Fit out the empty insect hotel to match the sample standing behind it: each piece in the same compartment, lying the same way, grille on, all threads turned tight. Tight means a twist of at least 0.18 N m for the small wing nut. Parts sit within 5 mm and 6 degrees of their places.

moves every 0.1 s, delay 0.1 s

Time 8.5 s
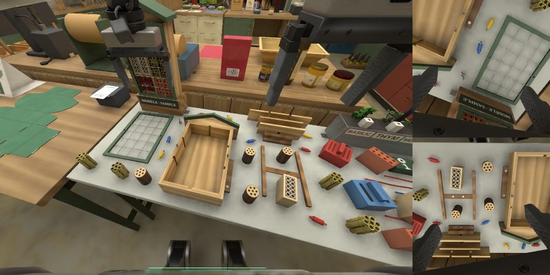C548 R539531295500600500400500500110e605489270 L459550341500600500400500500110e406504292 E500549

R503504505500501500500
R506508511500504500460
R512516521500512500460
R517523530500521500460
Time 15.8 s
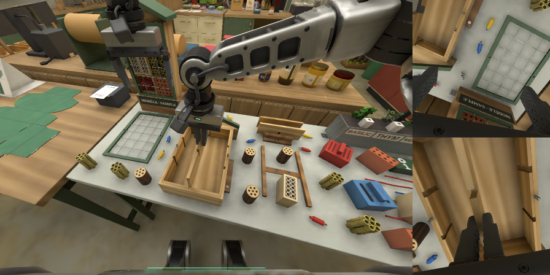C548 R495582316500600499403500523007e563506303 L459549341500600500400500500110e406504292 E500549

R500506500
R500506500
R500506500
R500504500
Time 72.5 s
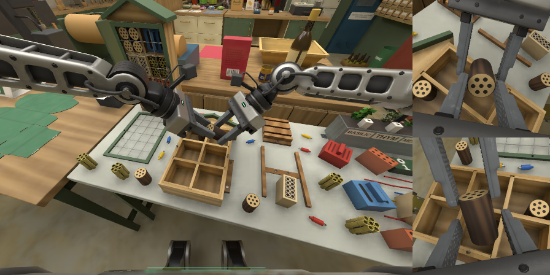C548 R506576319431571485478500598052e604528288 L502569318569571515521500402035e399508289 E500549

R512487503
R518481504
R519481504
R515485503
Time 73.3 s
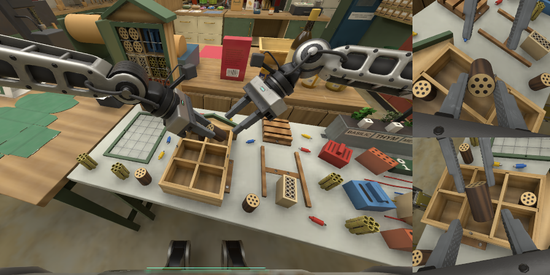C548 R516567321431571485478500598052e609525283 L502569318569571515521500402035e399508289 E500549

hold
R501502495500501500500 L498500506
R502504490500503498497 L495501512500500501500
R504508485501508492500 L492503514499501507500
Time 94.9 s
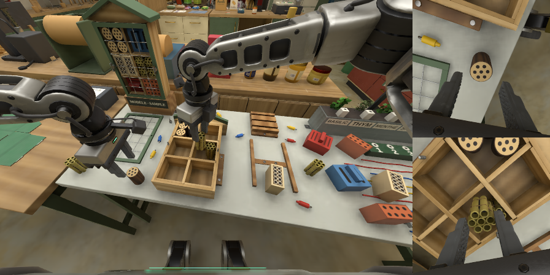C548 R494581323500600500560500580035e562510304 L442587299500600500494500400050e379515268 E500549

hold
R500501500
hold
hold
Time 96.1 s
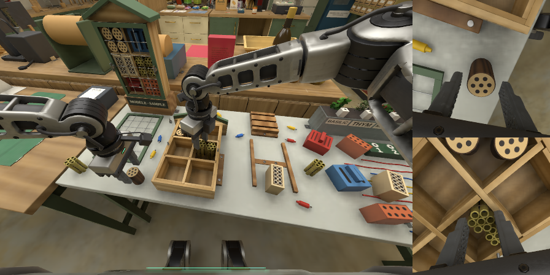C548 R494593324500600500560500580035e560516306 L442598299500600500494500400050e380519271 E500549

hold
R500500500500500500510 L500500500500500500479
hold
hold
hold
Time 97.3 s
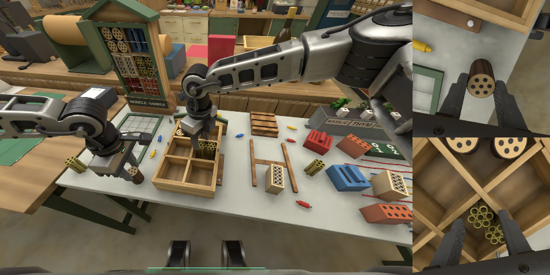C548 R495591324500600500559500580045e561516306 L442596299500600500494500400035e380519271 E500549

R530481486500495500540 L501467501
R546487479500493500510 L504460503e502482496
R555496474500491500500 L509459508500499500500
R559500472500490500500e558495475 L522470521500497500500
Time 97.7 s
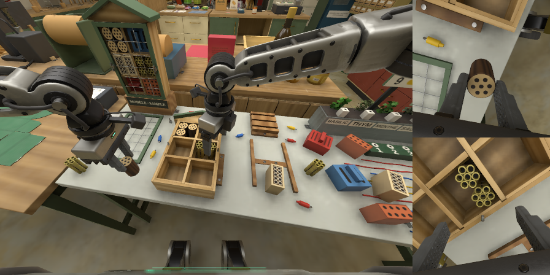C548 R509585317500600500552500585088e574510302 L443581300500600500494500400035e380514268 E500549

R559500472499489500500e558497469 L536483533499496500500
R560501473499489499500e557503464 L543493539499495500500
R559501472499490499500e554506458 L545496541500494500500
R553501474499491499500e549507455 L546498541501494500500
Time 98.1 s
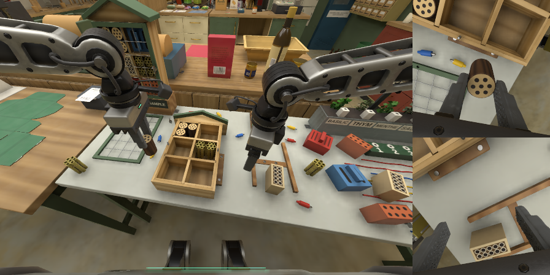C548 R535585305500600500538500592088e599510289 L458575314500600499500499400035e392506282 E500549

R545502478500493500500 L545498541501495499500
R531506485500496500500 L541499538501496499500
R518508492499498499500 L535500533501496500500
R507506497 L526505526501497500500
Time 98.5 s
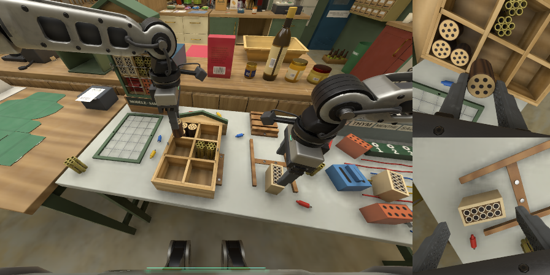C548 R551586297499600501530500595088e616514271 L477574331500600499508499400035e413505296 E500549

L517510518501498500500
L508513509
L502512503
L500507501
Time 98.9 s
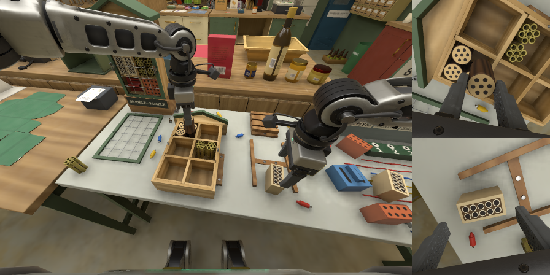C548 R552587296500600500530500596088e617515270 L484578337500600500510500401035e423508301 E500549

hold
L500500500
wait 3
L499501501
L499503501
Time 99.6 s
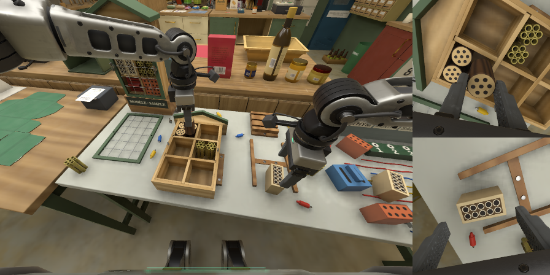C548 R552587297500600500530500595088e617515270 L484579337500600500510500401035e423509301 E500549

L499504500
L500505500
L500506500
L500506500
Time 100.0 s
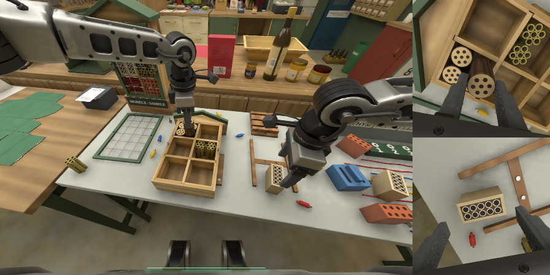C548 R552587297500600500530500595088e617515270 L484581338500600500510500401035e423510302 E500549

L500506500
L500504500
L500502500
hold
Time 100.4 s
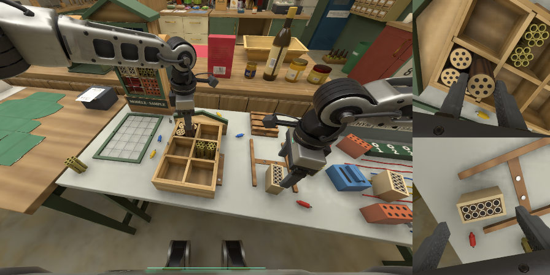C548 R552587297500600500530500595088e617515270 L484583338500600500510500401035e423511302 E500549

hold
R500505500 L500507500
R501512500 L500515500
R501519500500499500500 L500520500
R500522500 L500520500
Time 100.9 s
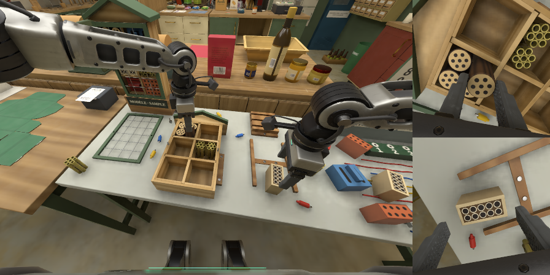C548 R553590297500600500530500595088e617516271 L484586338500600500510500401035e424513303 E500549

R500519500 L500516500
R500513500 L501511500
R500506500 L501505500
hold
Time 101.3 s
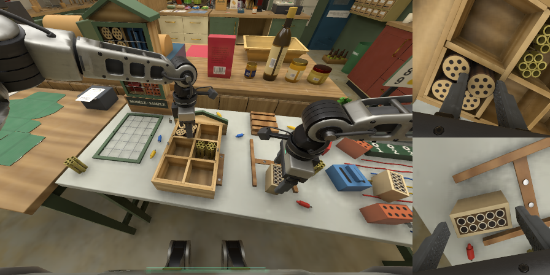C548 R553598296500600500529500596088e617520273 L484593338500600500510500401035e424516303 E500549

hold
R500500500500500500493
hold
hold
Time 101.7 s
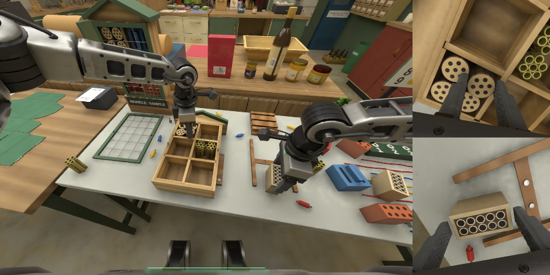C548 R553598297500600500529500596081e617520273 L484593338500600500510500401035e424516304 E500549

hold
L499500500500500500510
hold
L500500500
hold
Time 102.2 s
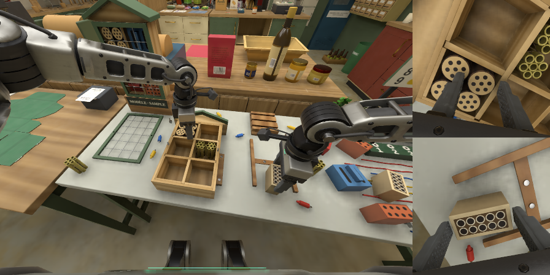C548 R553598297500600500529500596081e617520273 L484593338500600500510500401045e424516303 E500549

hold
hold
R500500500500500500497
hold
R500500500500500500497
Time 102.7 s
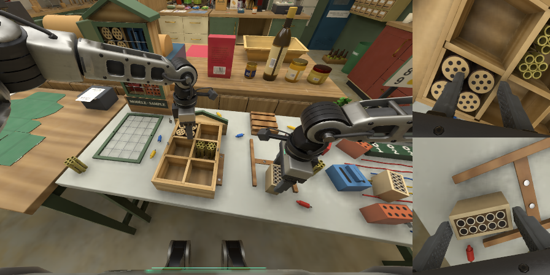C548 R553598297500600500529500596078e617520273 L484593338500600500510500401045e424516303 E500549

hold
R500500500500500500497
hold
R500500500500500500497
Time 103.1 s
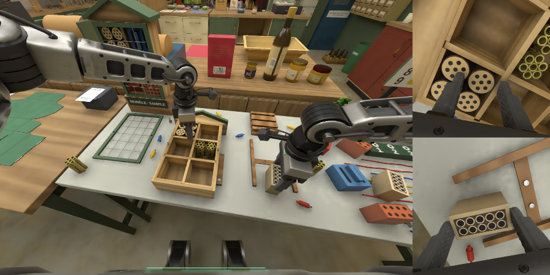C548 R553598297500600500529500596074e617520273 L484593338500600500510500401045e424516303 E500549

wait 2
R500495500 L500494500
R500487500 L498487499e497490497
R500476500 L487480496e486486493
R499466500 L473479492500500500505e473486488
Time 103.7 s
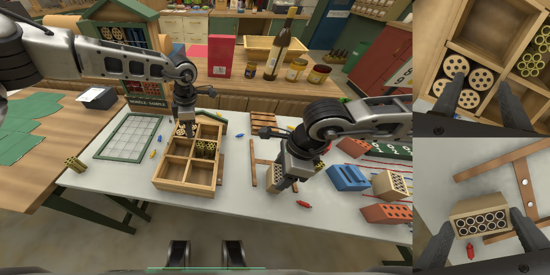C548 R553595297500600500529500596073e617519272 L483591337500600500510500401045e424514303 E500549

R494460502 L457486488500501499500e460490482
R486460505 L446495484
R470471510500499500500e476476524 L441499483500501500500
R454484515500498500500e460477540 L440500483
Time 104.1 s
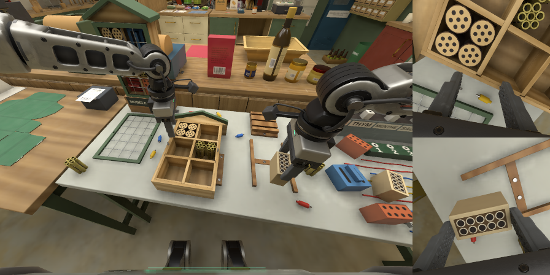C548 R550580298500600500529500596073e616512271 L466585333500600500509500400050e407510295 E500549

R444493518500497500500e450482546 L440501483499501501500
R441497519500497500500e446488543 L440501483499502501500
R441499519500497500500e444492537 L441500482
R441499519500497501500e444498531 L441500482500501500500
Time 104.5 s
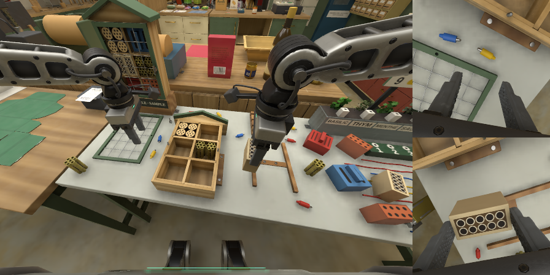C548 R528575305501600500525500597073e596504289 L441585325500600500507500400050e388512279 E500549

R441499520500497501500e444500525 L440500482500501500500
R441499520500497501500 L440500482499502501500
R441499520501497501500 L441500483
R442499520501497500500 L442500483
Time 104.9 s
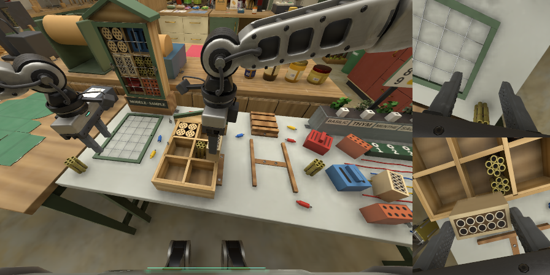C548 R502574313500600499521501598073e571504301 L415585317500600500505500400050e374519258 E500549

R447499518501497500500 L447501485500501500500
R454500516 L455502488
R466505513501498501500 L471505492
R478510510 L485507495
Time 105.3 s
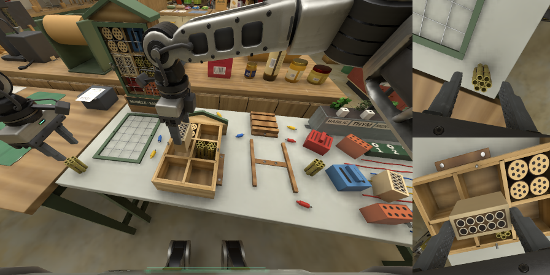C548 R479574320501600499517501599073e548507304 L392585311501600500504500400050e370527242 E500549

R490513506 L494505498
R497512503
R500507501
hold
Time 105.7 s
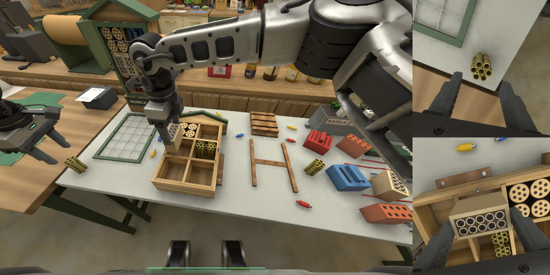C548 R473578323500600500516500599073e541511304 L388587309500600500504500400050e369528239 E500549

hold
hold
R500501501
R500502501
R500503500
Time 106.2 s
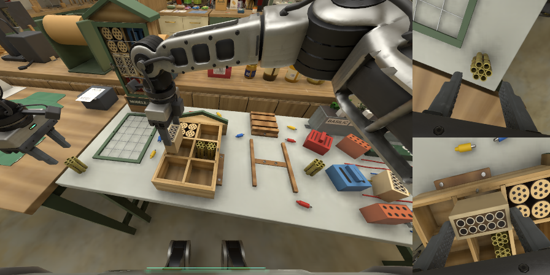C548 R473579323500600500516500599073e541512304 L388587309500600500504500400050e369528240 E500549

R500505500
R500506500499500500500
R500506500
R500505500
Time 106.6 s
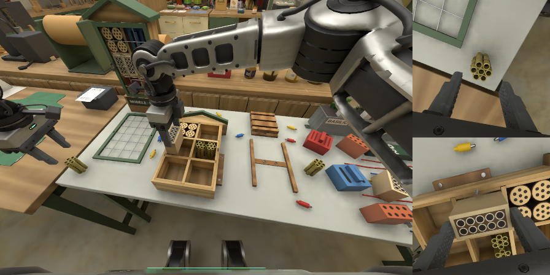C548 R473581323500600500516500599073e541513304 L388587309500600500504500400050e369528240 E500549

R500504500
hold
R500501500
hold
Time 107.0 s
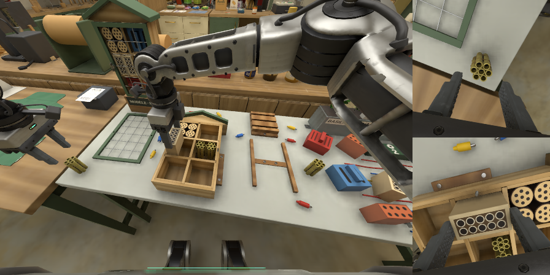C548 R473583323500600499516501599073e541514304 L388587309500600500504500400050e369528240 E500549

hold
R500507500 L500505500
R499515500 L500512500
R499519500 L500519500
R499519501 L500522501
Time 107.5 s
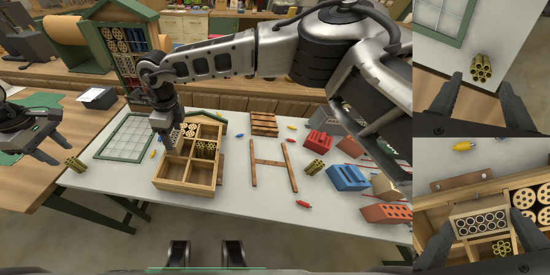C548 R473586323500600499516501599073e540516305 L388590309500600500504500400050e369528240 E500549

R499516500 L500518500
R500510500 L501512500
R500505500 L501506500
hold
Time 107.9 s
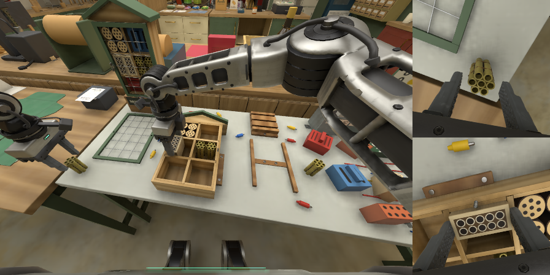C548 R472593323500600499516501599073e540519305 L388597309500600500504500400050e369528241 E500549

hold
R500500500500500500510 L500500500500500500480
hold
hold
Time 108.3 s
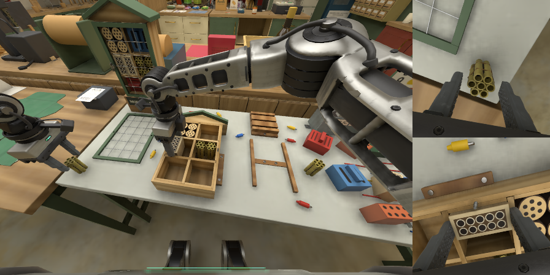C548 R472593323500600499516501599083e539520305 L388598309500600500504500400036e369528241 E500549

hold
L500500500500500500494
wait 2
R500493500 L500495500
R503486499 L500488500
R516481497e517482500 L500477500
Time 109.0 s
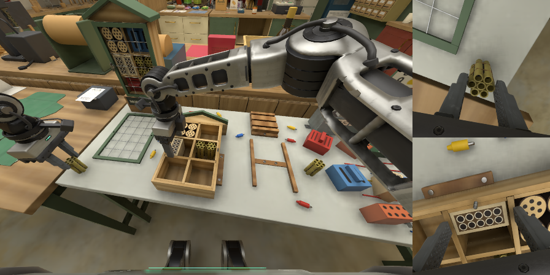C548 R472592323500600499516501599083e540519305 L388597309500600500504500400035e369528241 E500549

R531480496500500500467 L503468500
R548486494 L514464501500499500500
R559495492 L526467501500498500500
R564500492500501500500 L542477502499497500500
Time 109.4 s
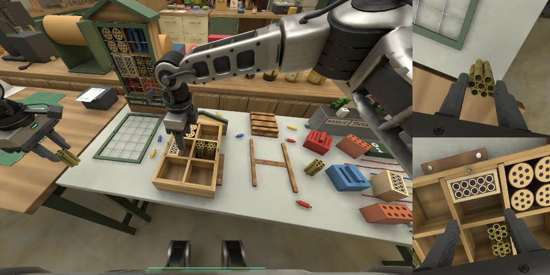C548 R485585321500600500516500599050e553512305 L391585309500600500504500400035e369528240 E500549

R564501491 L554487502499496500500
R564501491 L559494502500495500500
R564500491 L560496503500495500500e511480535
R564500491e555498471 L560497502500495500500e516477540
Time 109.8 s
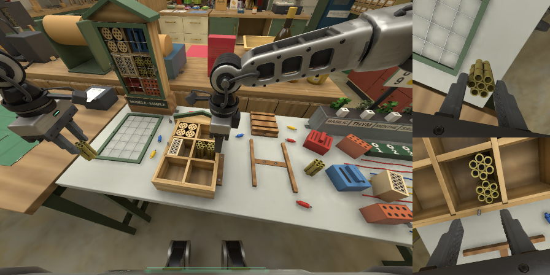C548 R512585317499600500517500599050e580509300 L412578310500600500510500401035e371522251 E500549

R564501491e553500466 L560497502500494499500e521479542
R564500491 L561497502500494499500e525481543
R565500492 L561497503500494499500e531482544
R565501492 L561497503500495499500e536483543
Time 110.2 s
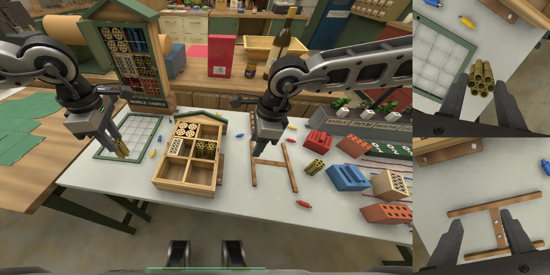C548 R540585313499600500517500599050e604510285 L438577311499600499518500402035e381513269 E500549

R564501491500501499500 L560497503500495499500e541485541
R564500491 L560497502501494500500e545487538
R563500491 L560496502501494500500e549489534
R558501492 L561496502500495499500e551491530
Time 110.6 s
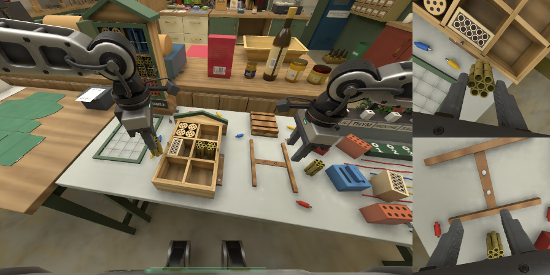C548 R567585310499600501517500598050e621516263 L464575312499600500527500404035e398506287 E500549

R549503494 L559497502500496499500e552493525
R533506496 L554498502500496499500
R519508498 L546499502500496499500
R508505499 L534503502
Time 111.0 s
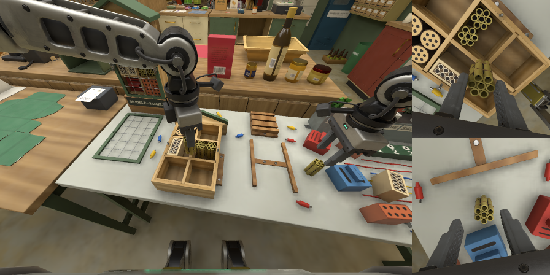C548 R587586307499600501517500598050e627524247 L489574313499600500533500406035e421503299 E500549

L523509501501499500500
L512512501
R500500501 L504511500
L500507500
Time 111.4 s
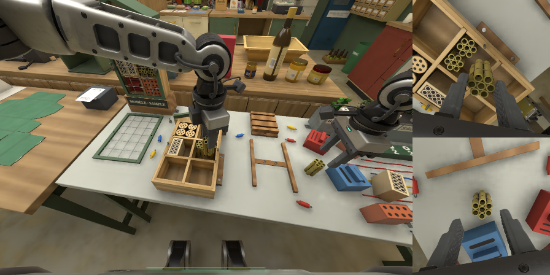C548 R589587306500600500517500598050e628525246 L501577313499600500536500407035e432505302 E500549

R500500500
hold
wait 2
L500501501
L501502501499500499500
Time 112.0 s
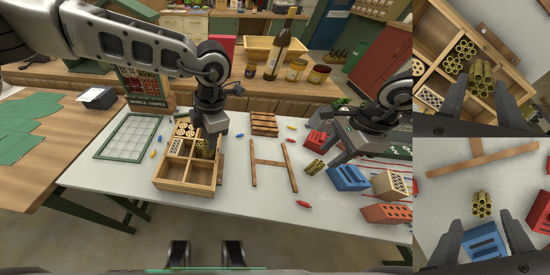C548 R589587307500600500517500598050e628525246 L501579313500600500535500406035e432506302 E500549

L502503501
L501504501
L500506500
L500506499
